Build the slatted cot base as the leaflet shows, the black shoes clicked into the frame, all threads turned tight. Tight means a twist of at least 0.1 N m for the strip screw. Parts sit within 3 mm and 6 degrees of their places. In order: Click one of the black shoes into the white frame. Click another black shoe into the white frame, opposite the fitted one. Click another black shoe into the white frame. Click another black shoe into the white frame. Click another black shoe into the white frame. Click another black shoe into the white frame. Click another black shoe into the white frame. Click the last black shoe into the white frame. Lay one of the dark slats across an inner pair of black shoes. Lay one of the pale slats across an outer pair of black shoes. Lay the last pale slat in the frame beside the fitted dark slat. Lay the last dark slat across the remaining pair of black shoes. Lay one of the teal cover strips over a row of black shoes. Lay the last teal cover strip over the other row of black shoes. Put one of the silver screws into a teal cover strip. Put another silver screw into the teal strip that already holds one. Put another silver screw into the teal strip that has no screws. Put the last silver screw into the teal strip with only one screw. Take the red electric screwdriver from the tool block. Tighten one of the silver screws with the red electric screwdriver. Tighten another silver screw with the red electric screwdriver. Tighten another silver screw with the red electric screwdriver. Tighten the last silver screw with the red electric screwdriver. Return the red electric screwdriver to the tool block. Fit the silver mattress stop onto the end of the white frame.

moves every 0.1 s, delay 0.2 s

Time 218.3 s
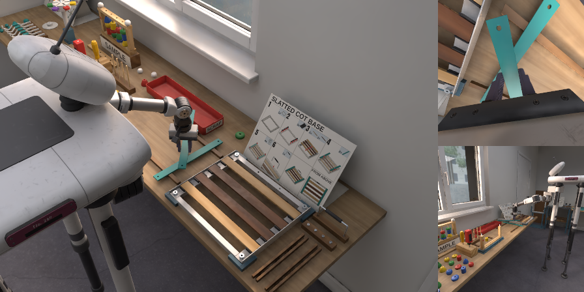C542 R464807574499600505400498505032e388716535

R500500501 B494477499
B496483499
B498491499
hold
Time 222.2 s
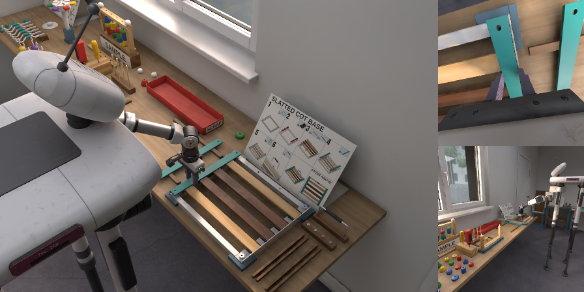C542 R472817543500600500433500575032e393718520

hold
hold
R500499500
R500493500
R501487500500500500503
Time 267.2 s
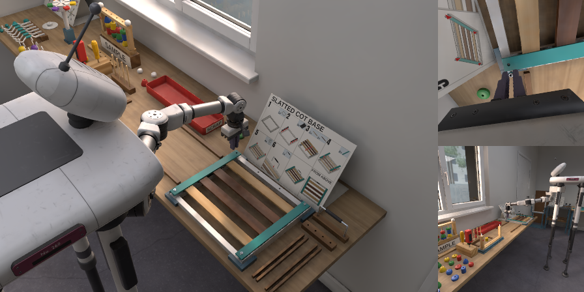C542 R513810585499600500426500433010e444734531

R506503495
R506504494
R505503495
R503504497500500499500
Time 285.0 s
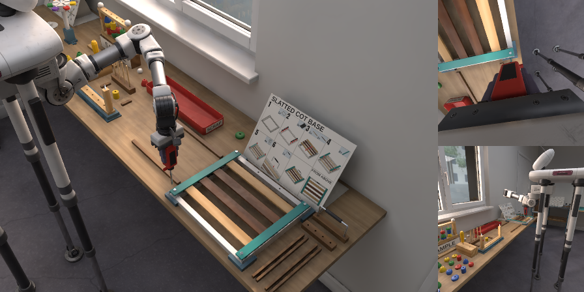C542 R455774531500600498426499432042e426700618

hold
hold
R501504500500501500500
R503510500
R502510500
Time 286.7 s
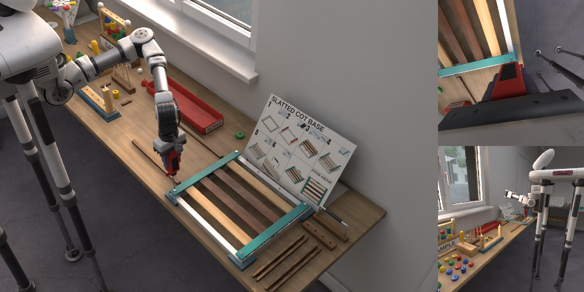C542 R457778530501600498425500433042e428703615

R500509500
hold
R500509500
R500509501
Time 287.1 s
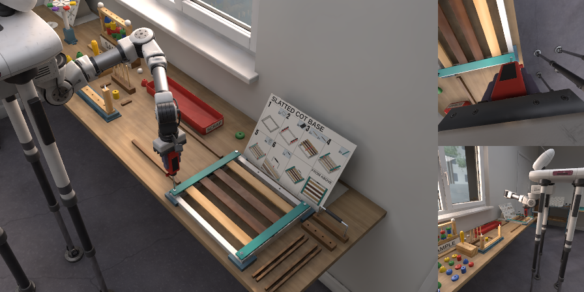C542 R457779530501600498425500433042e428703615

hold
R500509501
R500509500
hold
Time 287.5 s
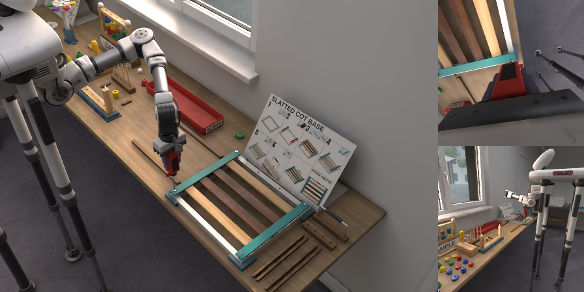C542 R457779530501600498425500433042e428703615

hold
R500509501
hold
hold
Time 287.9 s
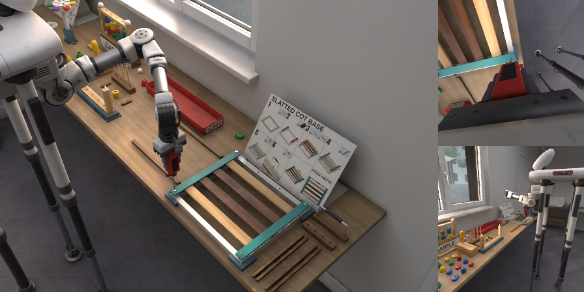C542 R457779530501600499425500433042e428703615

hold
hold
hold
hold
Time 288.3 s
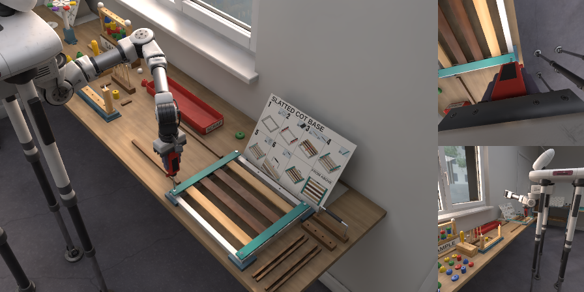C542 R457779530501600498425500433042e428704615

R500508500500502500500
hold
R500507500
hold
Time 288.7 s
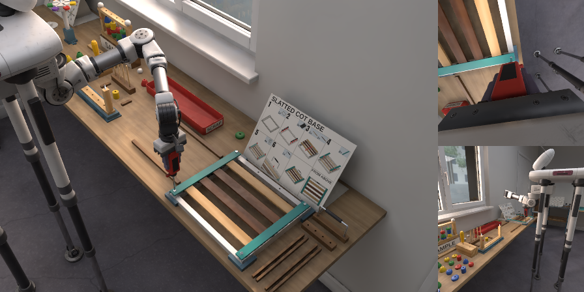C542 R457779530501600498427499432042e428704615

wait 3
R500502500
R500498500
R500497500500501500500
R500497500500499500500
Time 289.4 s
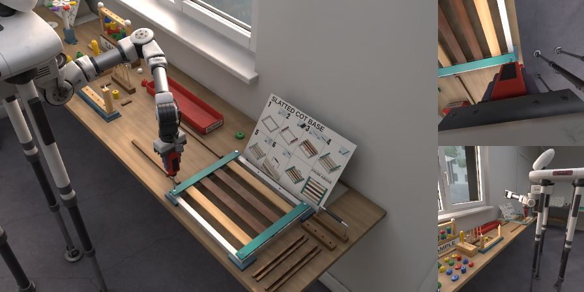C542 R457779530501600498426499432042e428704615

R500497500500495500500
R500497500500492500500
R500497500500494500500
R500497500
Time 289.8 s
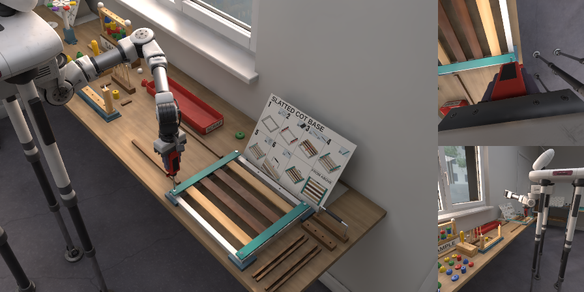C542 R457779530501600498430499429042e428703615

R500496500
R500495500
hold
hold
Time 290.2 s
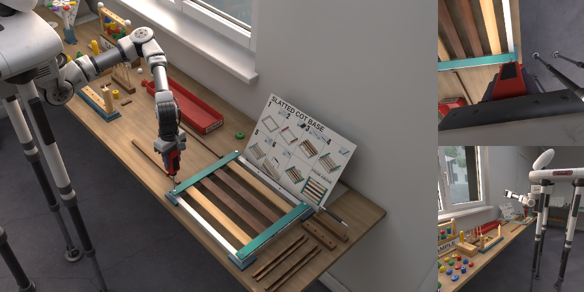C542 R457778530501600498432499426042e428702615

hold
hold
R499496500
R500492501
R504486504
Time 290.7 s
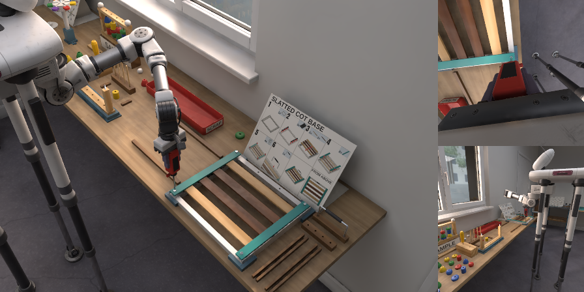C542 R457777530501600498433499426042e428702615

R510483509
R522484521500501500500
R533487531500502500500
R541491538500502500500
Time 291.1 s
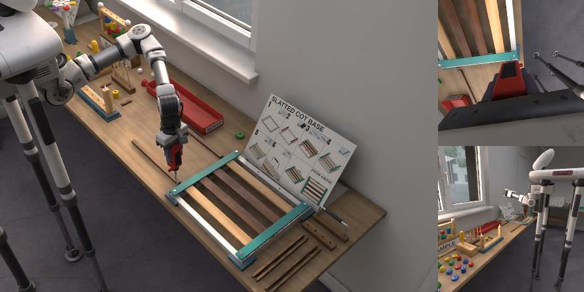C542 R460771533501600498432499426042e426700616

R543494540500502500500
R544496541501502500500
R544498541501502499500
R544499541501502499500
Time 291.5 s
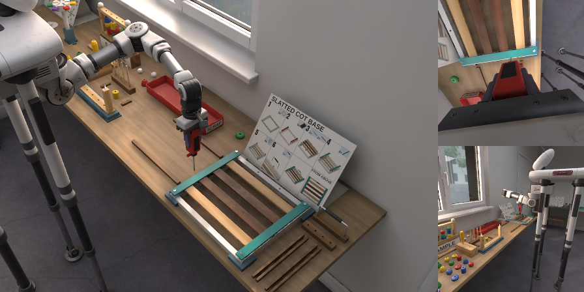C542 R478768550500600498430498429042e423701622

R545500541500502499500
R545501541500502499500
R543503541501502499500
R539506537501502499500
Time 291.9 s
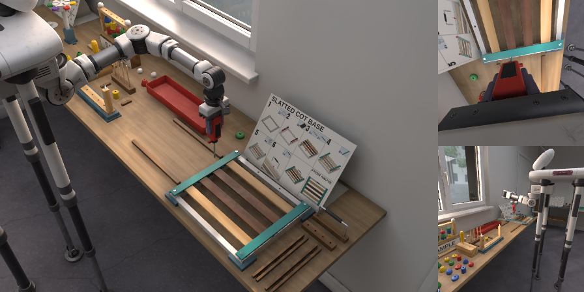C542 R497768568501600498428499431042e423704622

R535508531501502499500
R526508522
R516506514500501500500
R508502507
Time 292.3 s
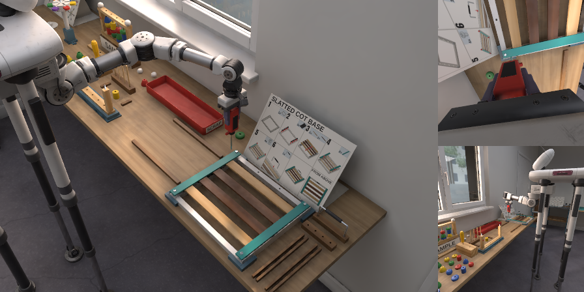C542 R513772583501600499426499433042e427708618

hold
R500499499
hold
hold
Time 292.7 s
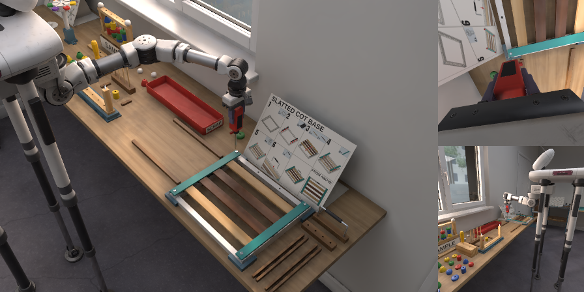C542 R516773586501600498425499433042e429710615

hold
R503501495501500500500
R505503492
R504505494501500501500
R501505498
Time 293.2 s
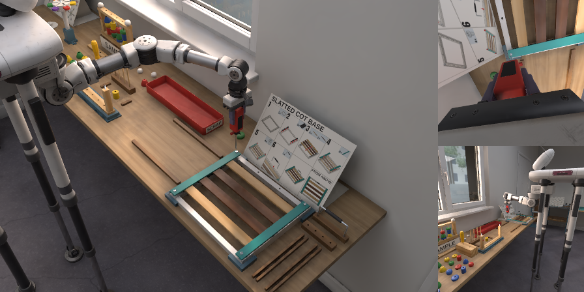C542 R516773585501600499425500433042e430710614

R500505500
R500505500
R500505500499500500500
R500506500
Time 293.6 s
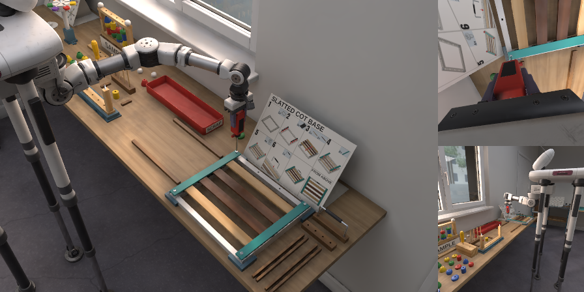C542 R517775584500600500425500433042e431711612

hold
hold
R500506499
hold
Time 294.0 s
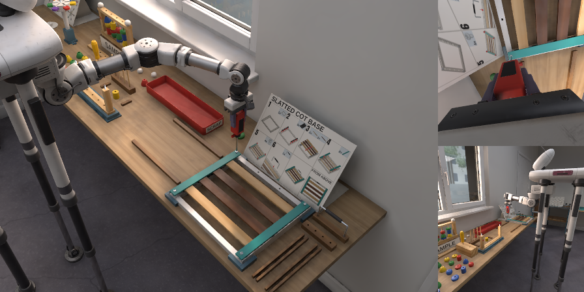C542 R517776584500600500425500433042e431712612

hold
R500507500
hold
hold
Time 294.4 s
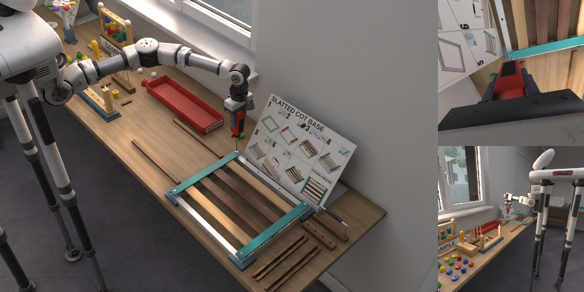C542 R517776584500600500425500433042e432712612

hold
R500507500
R500508500
hold
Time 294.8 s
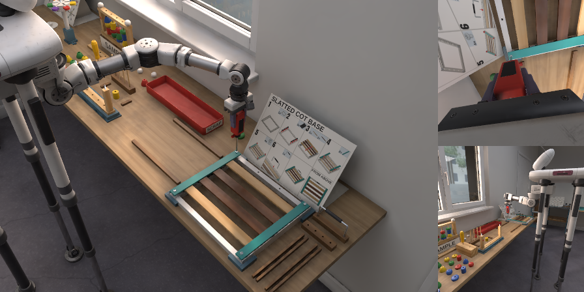C542 R517776584500600500425500433042e431712612

hold
R500508499
hold
hold
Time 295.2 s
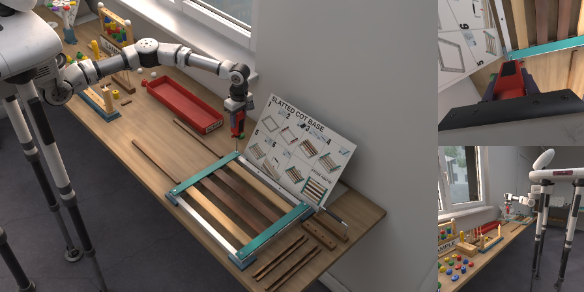C542 R517776584500600500426500433042e431712612

hold
R500507500
hold
hold
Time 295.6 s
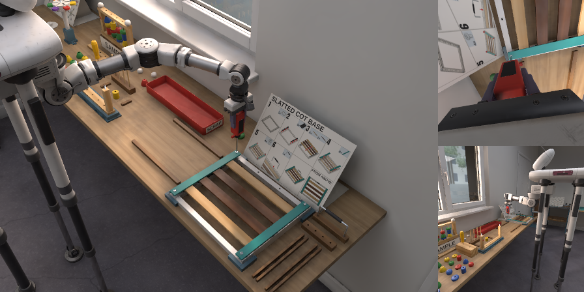C542 R517776584500600500425500433042e432712612

hold
hold
hold
R500507500
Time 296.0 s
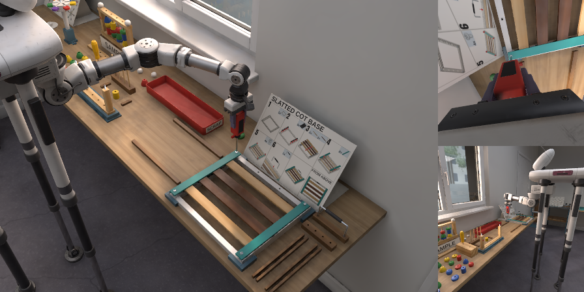C542 R517777584500600500425500433042e431712612

R500508500
hold
hold
hold
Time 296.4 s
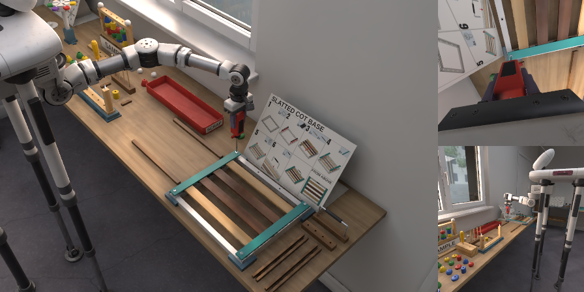C542 R517777584500600500425500433042e431712612

hold
R500508499
hold
hold
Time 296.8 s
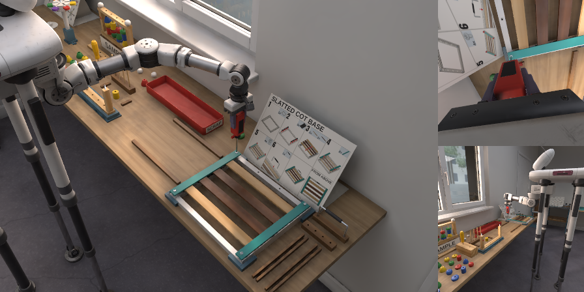C542 R517777584500600500426500433042e431712612

hold
hold
hold
hold
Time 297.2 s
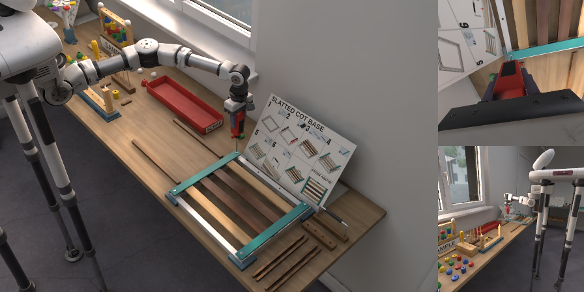C542 R517777584500600500427500432042e432712612

hold
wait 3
R500503499
R500498499
R500497500499501500500
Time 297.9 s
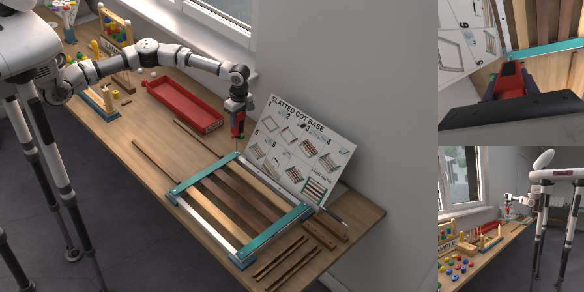C542 R517777584500600500427500432042e432712612

R500496500499499500500
R500497500499496500500
R500497499499493500500
R500496499500494500500
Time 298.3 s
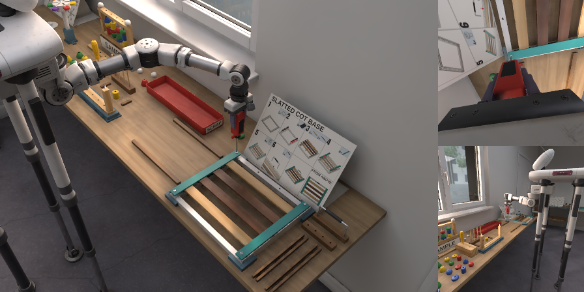C542 R517777584500600500427500431042e431712612

hold
R499496500
R499495501
hold
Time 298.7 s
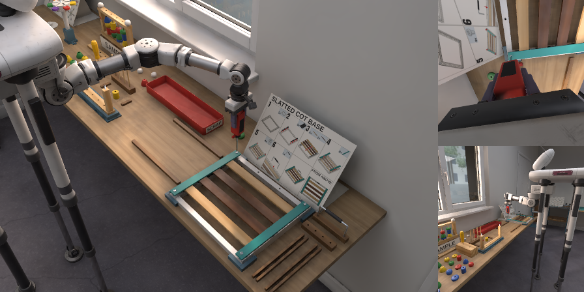C542 R517776584500600500432500426042e431711612

R500498500
hold
hold
R500496500
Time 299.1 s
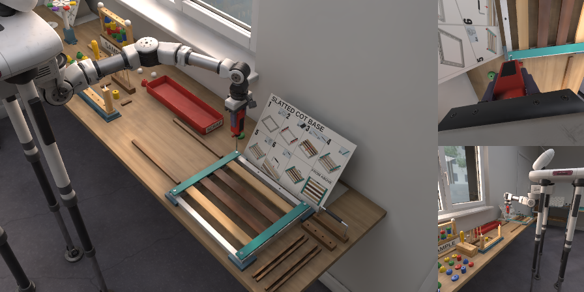C542 R517775584500600500432500426042e431711612

R500491500
R499483500
R499478501500501500500
R498481507500503500500
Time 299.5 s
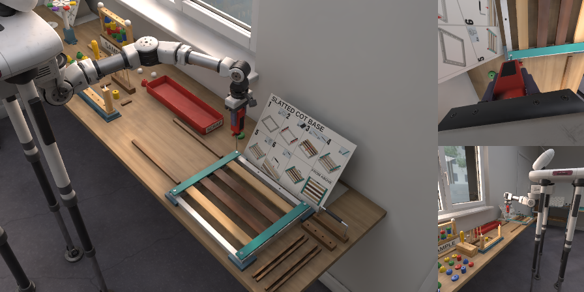C542 R517772584500600500432500426042e431710612

R496487511500505500500
R497494508
R499498503
hold
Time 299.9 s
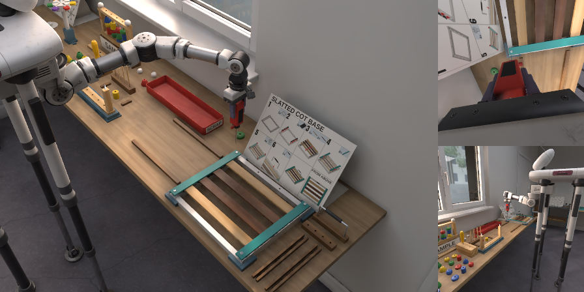C542 R516766587500600499429500430042e430707613

hold
hold
B500498500
B500494500
B500490500
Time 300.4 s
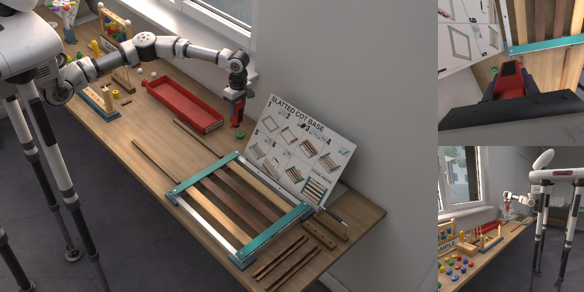C542 R516766587500600499429500430042e430707614

B499485500
B499481500
B499477500
B499474500
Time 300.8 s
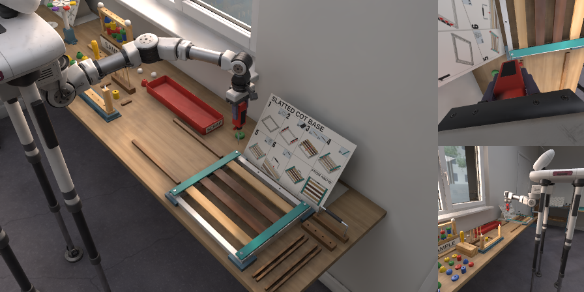C542 R520766583500600499429500430042e434707609

B499470499
B499467499
B499465500
B499462500
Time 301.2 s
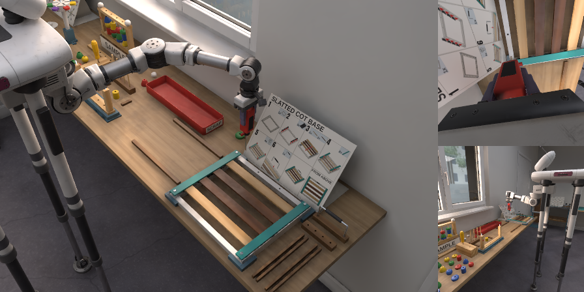C542 R527766574500600499429500430042e440707602

B499460500
B499459500
B498458499
B498457499
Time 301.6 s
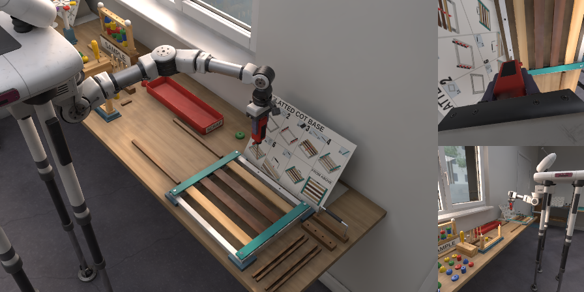C542 R538766561500600500429500430042e450707590

B498456500
B499456500
B499457500
B499458499
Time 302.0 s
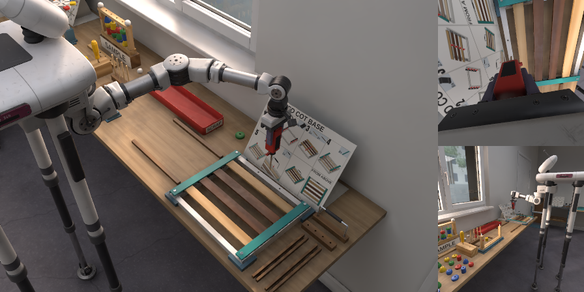C542 R550766546500600500429500430042e462707575

B498459499
B498461500
B499463500
B499466500
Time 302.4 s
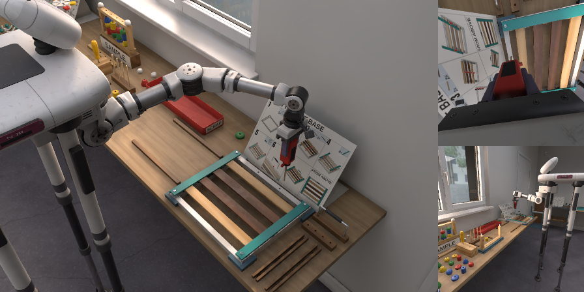C542 R562766532500600500429500430042e475707561

B499469500
B499472500
B499475499
B499479499
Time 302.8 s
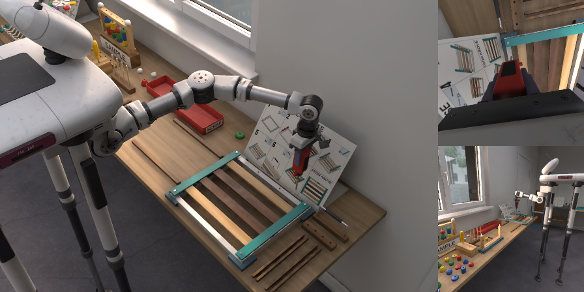C542 R573766520500600500429500430042e486707547

B500483500
B500487500
B500491500
hold
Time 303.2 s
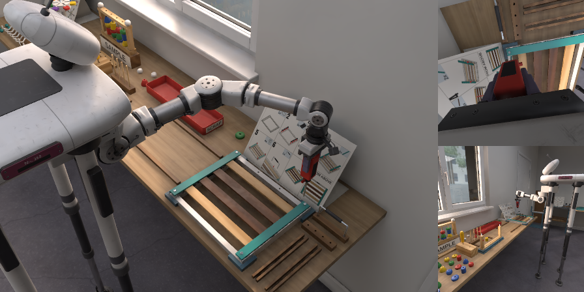C542 R577766514500600500429500430042e491707542

hold
hold
hold
hold
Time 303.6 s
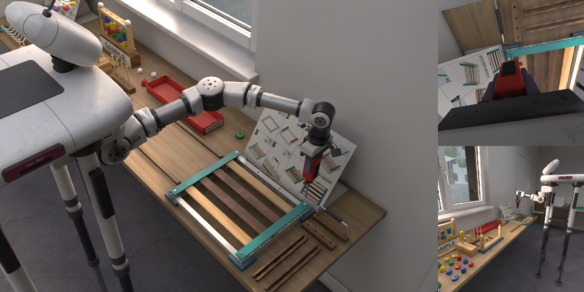C542 R578766513500600500429500430042e492707540

R499505503500501500500
R498512505500503500500
R498513506500503500500
R498510504500502500500
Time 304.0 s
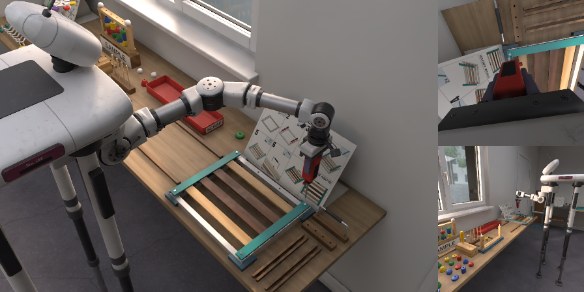C542 R578767514500600500428500431042e492707540

R498504502
hold
hold
hold
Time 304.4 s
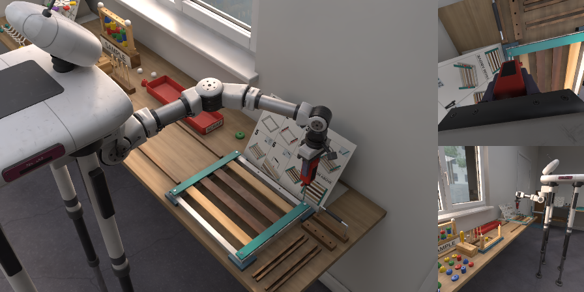C542 R577771515500600499426500433042e491709542

hold
R503501497
R505504495
R504506495500501500500
R503506497
R501506499
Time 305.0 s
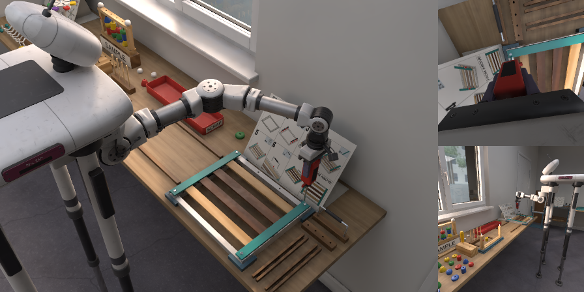C542 R578772514500600499426499433042e492710541

R500506500
R500505500
R500507500
R500508500
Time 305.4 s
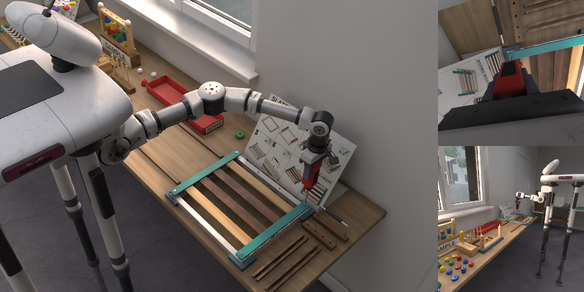C542 R579775513500600499425499433042e493711540

hold
R501509500
hold
hold
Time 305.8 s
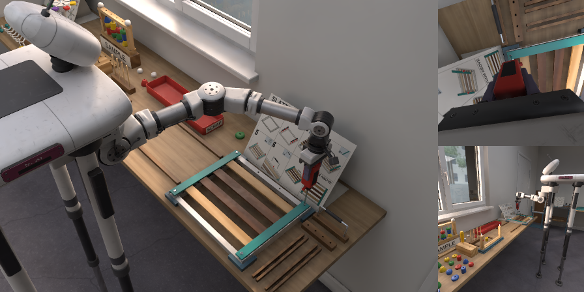C542 R579775513499600500426500433042e493712539

R499509499
R499509500
R500510501
hold
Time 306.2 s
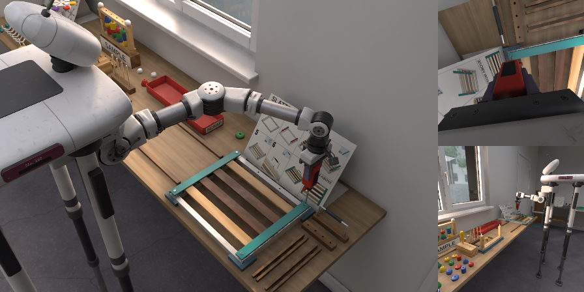C542 R579775513500600500425500433042e493712540

R500510498
hold
hold
R501510499
